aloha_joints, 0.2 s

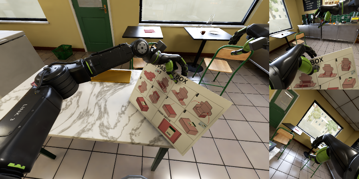R joints 96 82 -72 114 50 -51 48, 545 -401 373, 64 -5 -77, 77 -6 64, 29, tips 15 25 125, 24 68 125, 6 69 126, -10 40 66, -22 39 60. L joints 90 7 -80 71 114 -43 8, 494 -198 259, -33 -51 -79, -59 77 -25, 36, tips 15 -21 125, 23 -72 125, 6 -72 125, -10 -40 66, -21 -39 59. Torso joints 376. Base. Camera 105 -2 549, 72 1 -69, 1 -100 0
[1.567, 0.127, -1.403, 1.234, 1.993, -0.743, 0.137, 0.37, 0.015, -0.021, 0.125, 0.023, -0.072, 0.125, 0.006, -0.072, 0.125, -0.010, -0.040, 0.066, -0.021, -0.039, 0.059, 1.674, 1.437, -1.253, 1.983, 0.877, -0.888, 0.830, 0.30, 0.015, 0.025, 0.125, 0.024, 0.068, 0.125, 0.006, 0.069, 0.126, -0.010, 0.040, 0.066, -0.022, 0.039, 0.060, 0.376, 0.000, 0.000, 0.000]

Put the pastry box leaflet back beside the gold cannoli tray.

[1.548, 0.149, -1.410, 1.269, 1.979, -0.729, 0.142, 0.37, 0.015, -0.021, 0.125, 0.023, -0.072, 0.125, 0.006, -0.073, 0.125, -0.010, -0.040, 0.066, -0.021, -0.039, 0.060, 1.673, 1.436, -1.254, 1.981, 0.877, -0.888, 0.829, 0.30, 0.015, 0.024, 0.124, 0.023, 0.068, 0.125, 0.006, 0.068, 0.126, -0.011, 0.040, 0.066, -0.021, 0.039, 0.060, 0.376, 0.000, 0.000, 0.000]
